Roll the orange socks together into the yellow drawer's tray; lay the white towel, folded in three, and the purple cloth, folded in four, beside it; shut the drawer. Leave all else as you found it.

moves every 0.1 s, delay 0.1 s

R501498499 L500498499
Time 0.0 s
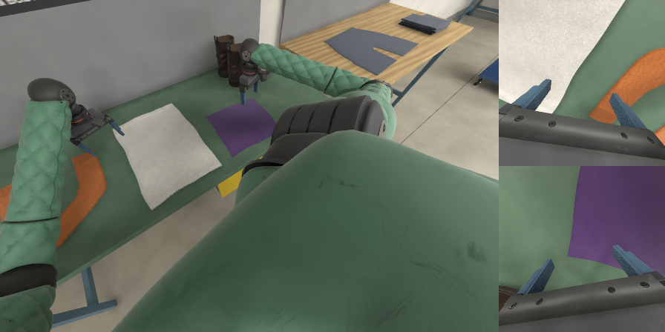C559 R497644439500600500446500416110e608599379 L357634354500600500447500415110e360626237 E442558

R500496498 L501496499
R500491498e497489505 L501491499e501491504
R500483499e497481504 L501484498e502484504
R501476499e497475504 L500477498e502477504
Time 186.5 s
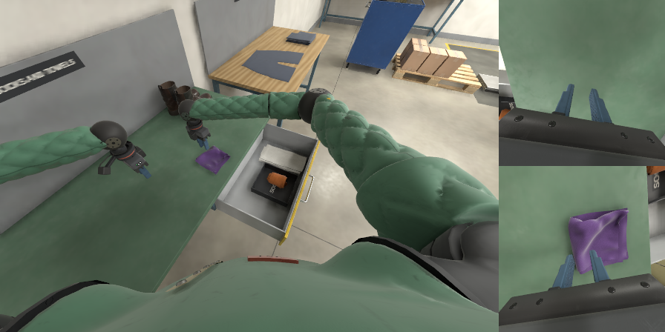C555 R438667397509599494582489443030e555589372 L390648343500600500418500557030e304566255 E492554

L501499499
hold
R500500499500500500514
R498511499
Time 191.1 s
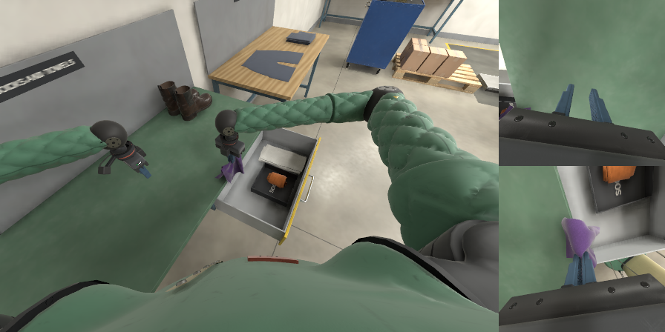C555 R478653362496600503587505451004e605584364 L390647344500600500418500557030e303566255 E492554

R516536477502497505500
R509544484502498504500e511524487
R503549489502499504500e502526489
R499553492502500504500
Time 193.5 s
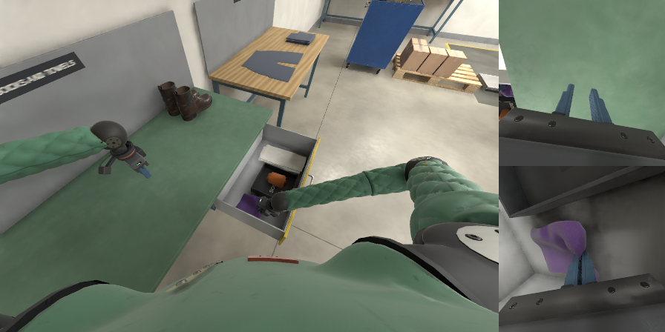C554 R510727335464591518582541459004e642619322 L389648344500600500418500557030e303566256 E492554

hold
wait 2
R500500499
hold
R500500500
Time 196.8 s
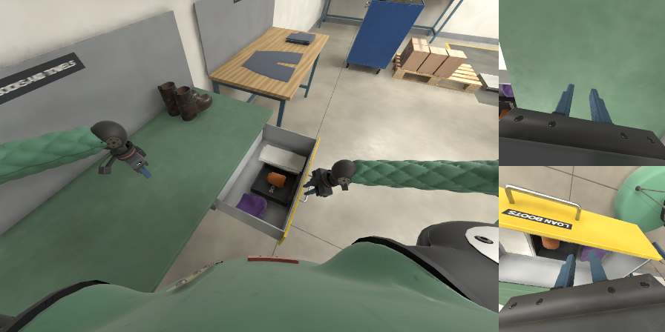C554 R564679340462591514493512401026e682571282 L389648344500600500418500557030e302566256 E492554

R555512508493527508500
R544521512495521506500
R530533515497513504500
R517543518499506501500
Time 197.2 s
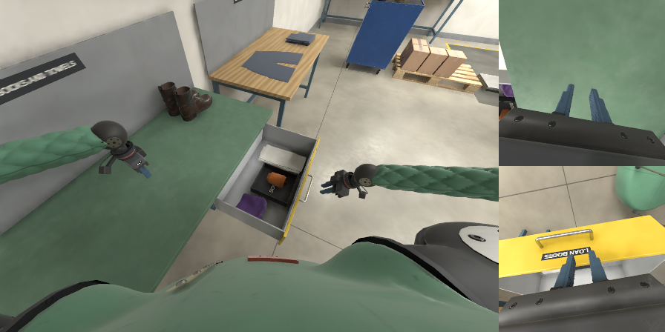C554 R585686345458588520458501409026e686562269 L389648345500600500418500557030e302566257 E492554

R508549520500502500500e490527531
R505551521
R502546520
R496540515
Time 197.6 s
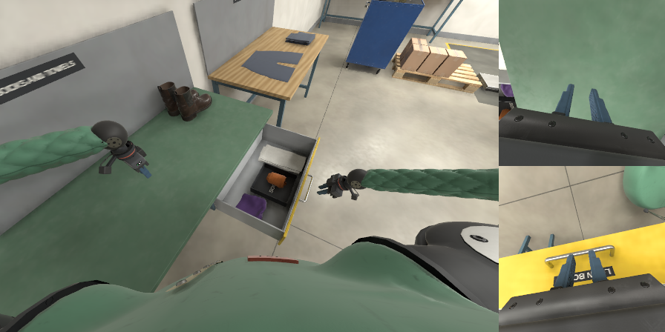C554 R589706353458588521455500411026e683571279 L389648345500600500418500557030e302566256 E492554

R489530514
R483523511
R484514507
R491506503
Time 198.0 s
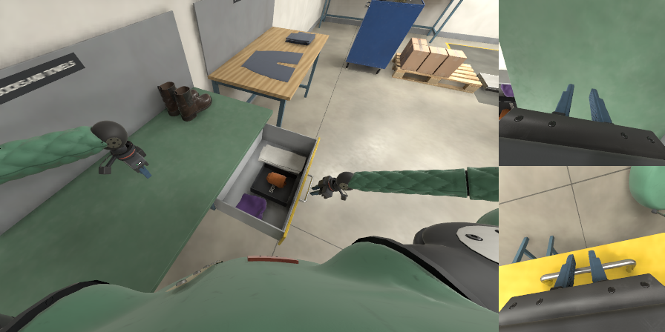C554 R584719359458588521455500410026e678582288 L389648344500600500418500557030e302566256 E492554

R498500500
hold
hold
hold
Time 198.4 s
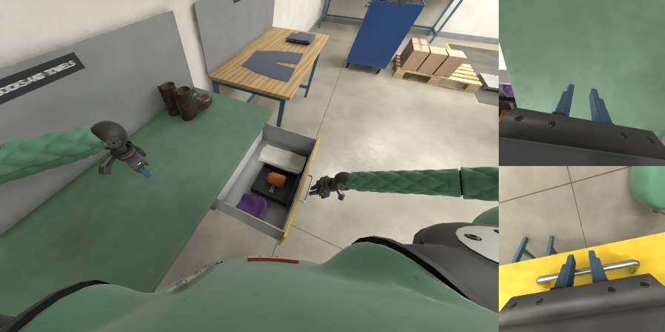C554 R583720360458588521455500411026e677584290 L389648344500600500418500557030e302566256 E492554

hold
R499499499
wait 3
R496498500
R493498502
R490499503
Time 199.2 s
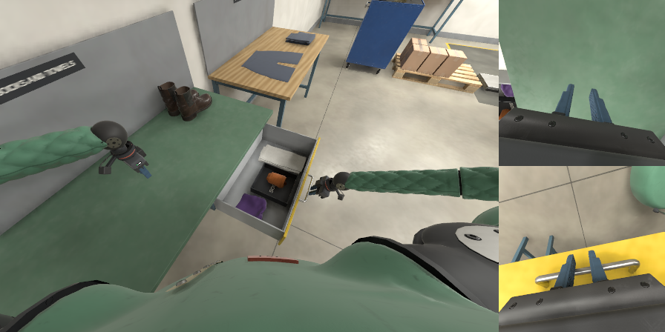C554 R582720360458588521455500410026e677584290 L389648344500600500418500557030e302566256 E492554

R489499504
R483498507
R478498510
R472498512
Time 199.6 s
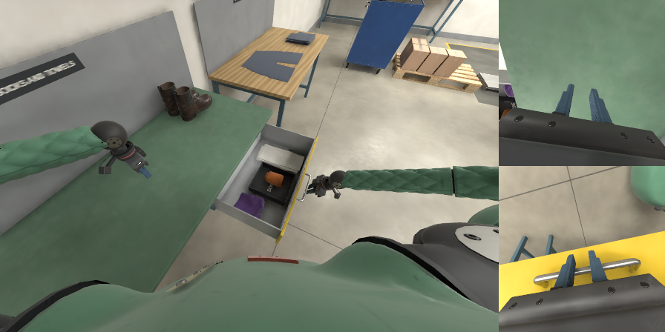C554 R577720362458588521455500411026e675587293 L389648344500600500418500557030e302566256 E492554

R469498514500500500500e485514523
R462498517
R457498520
R455497521
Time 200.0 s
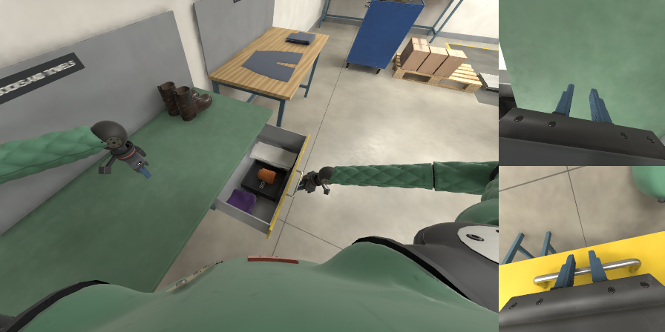C554 R565720369459589521455500411026e670592300 L389648344500600500418500557030e302566256 E492554

R454497521
R455497521
R456497520
R455496520
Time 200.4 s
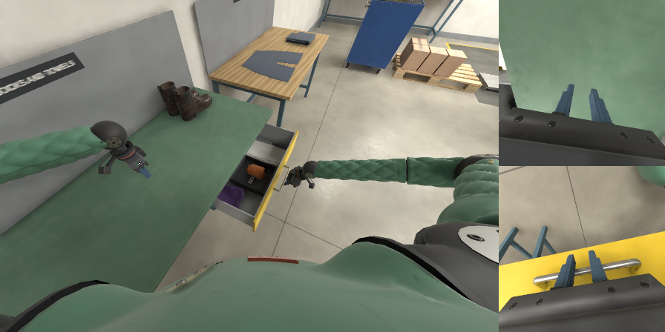C555 R547720377459589521455500411026e661601310 L389648344500600500418500557030e302566256 E492554

R454496520e469517530
R455496520
R455496521
R455496521
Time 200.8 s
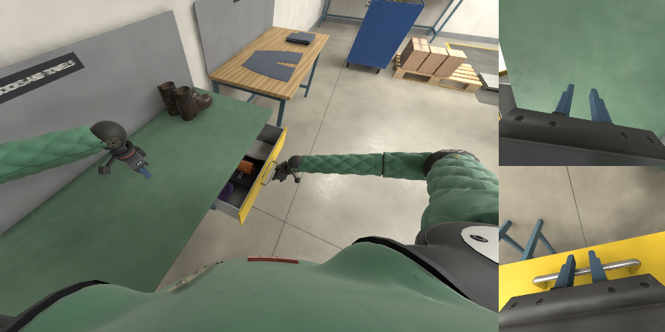C555 R530720386459589521455500411026e650608320 L389648344500600500418500557030e302566255 E492554

R456496520
R457496520
R458496519e464511525
R463496517e466509523
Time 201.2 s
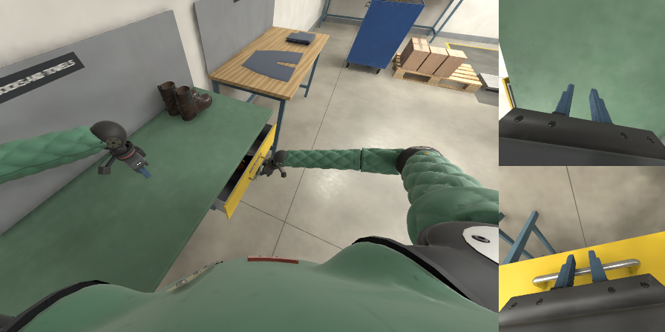C555 R513720395459589521455500411026e638614330 L389648344500600500418500557030e303566255 E492554

R471496513e472508517
R478497510e478506513
R483497507
R485497506
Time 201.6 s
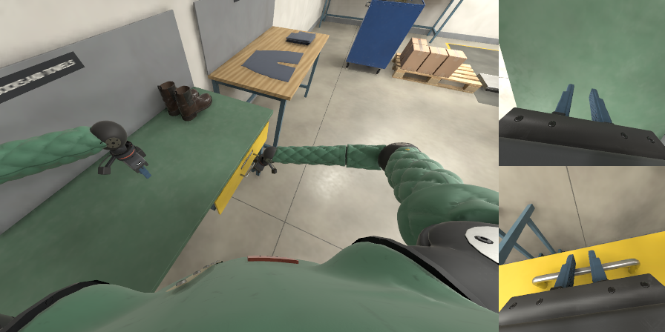C555 R502720400459589521455500411026e627617336 L389648344500600500418500557030e303566255 E492554

R486497506
R491497504
R493497503
hold
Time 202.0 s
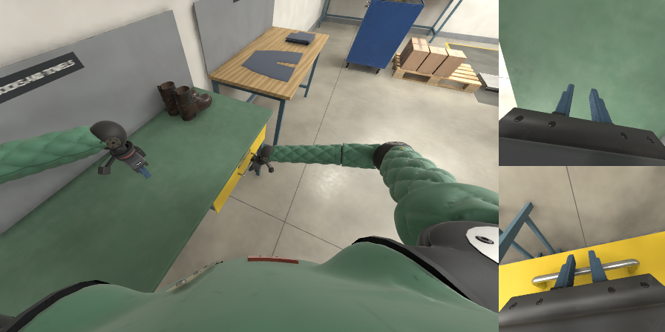C555 R498720402459589521455500411026e623618339 L389648344500600500418500557030e302566255 E492554

hold
hold
R511494495501500501534
R527490486
R541484480
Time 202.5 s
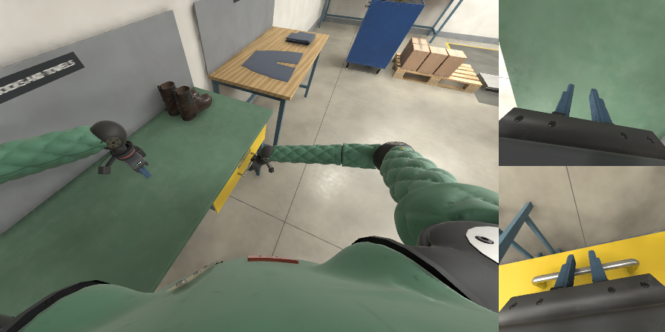C555 R499719401459589521455500411027e625618338 L389648344500600500418500557030e303566255 E492554

R543476478e538478482
R543468479e538473483
R541465480
R540463480
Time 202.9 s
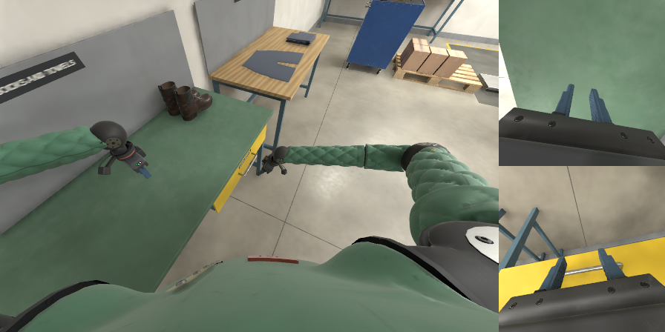C555 R516710393459588522455501411060e642609329 L389648344500600500418500557030e303566255 E492554

R537464481
R524477487
R509491495
hold
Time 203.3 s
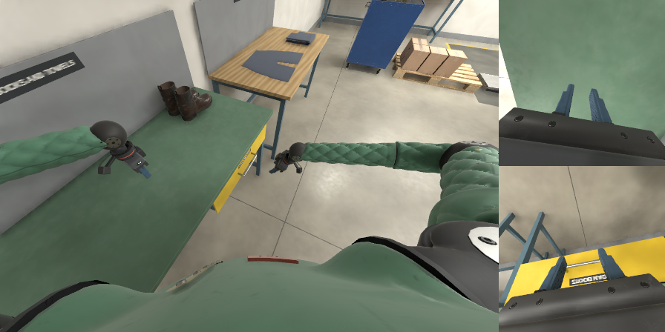C554 R530697386459588522455501411060e655598320 L389648344500600500418500557030e302566256 E492554

hold
hold
hold
hold
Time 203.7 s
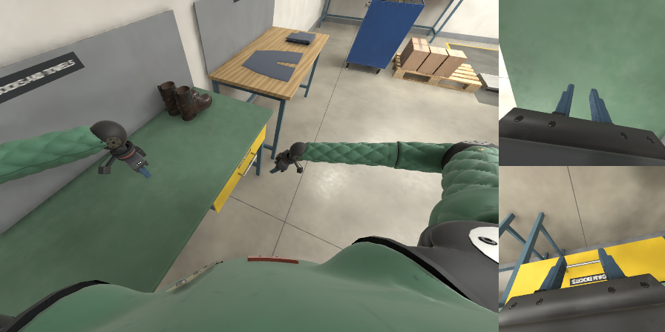C555 R530697386458588521455500411060e656598320 L389648344500600500418500557030e303566255 E492554

R502499499
R501499499
hold
hold
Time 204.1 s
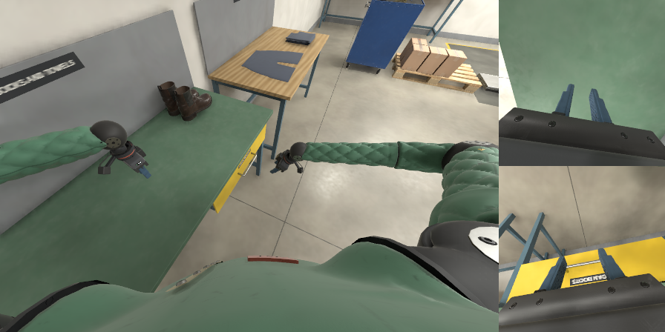C555 R530697386458588521455500411060e656598320 L389648344500600500418500557030e302566255 E492554

hold
hold
hold
hold
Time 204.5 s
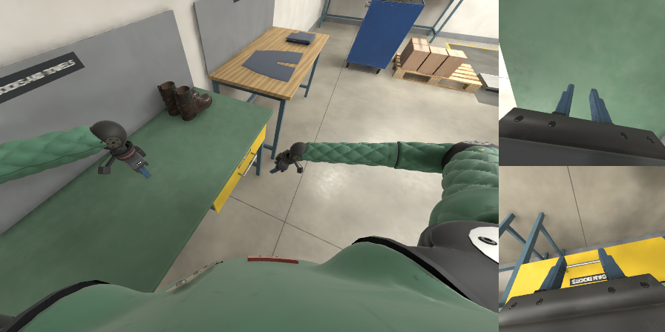C555 R530697386458588521455500411060e656598320 L389648344500600500418500557030e302566255 E492554

hold
hold
hold
hold
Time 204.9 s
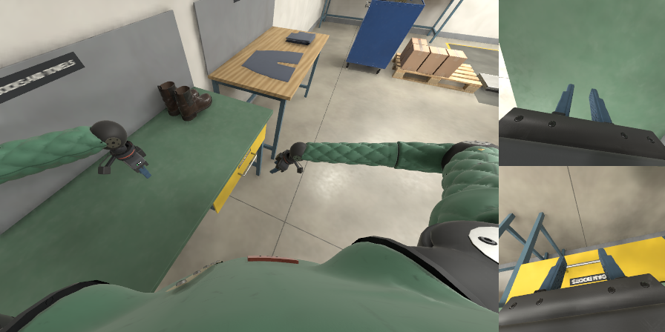C555 R530697386458588521455500411060e656598320 L389648344500600500418500557030e302566255 E492554

done
